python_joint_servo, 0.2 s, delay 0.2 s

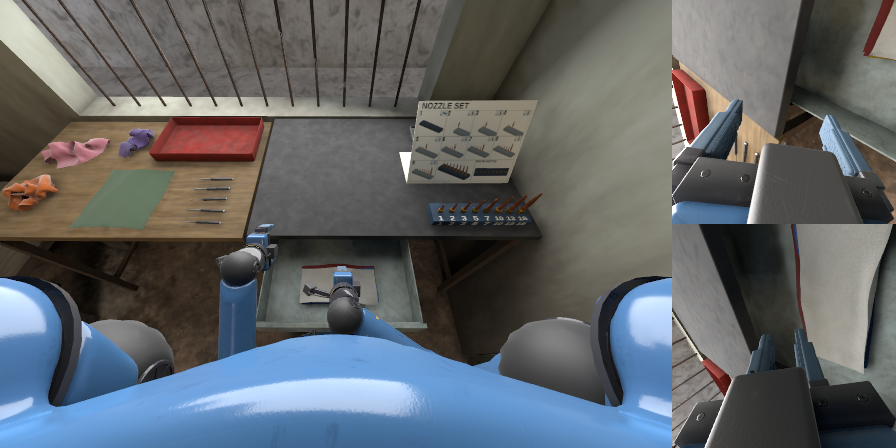R joints -62 -19 133 -36 -91 144, 337 -18 872, 66 0 -75, -75 0 -66, 27. L joints -2 -21 143 -1 -80 -88, 425 209 916, 66 0 -75, -75 0 -66, 94. Torso joints 636. Base. Head 0 58. Camera 103 0 1547, 53 0 -85, 0 -100 0
right.servo_j([-1.079, -0.327, 2.315, -0.626, -1.585, 2.511])
right.gripper.move(0.027)
left.servo_j([-0.035, -0.363, 2.491, -0.024, -1.402, -1.542])
left.gripper.move(0.094)
torso.move(0.636)
base.move(0.000, 0.000, 0.000)
head.move(0.000, 1.013)

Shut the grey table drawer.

right.servo_j([-1.081, -0.328, 2.316, -0.627, -1.586, 2.513])
left.servo_j([-0.035, -0.366, 2.493, -0.024, -1.401, -1.542])
base.move(-0.075, 0.000, -0.001)
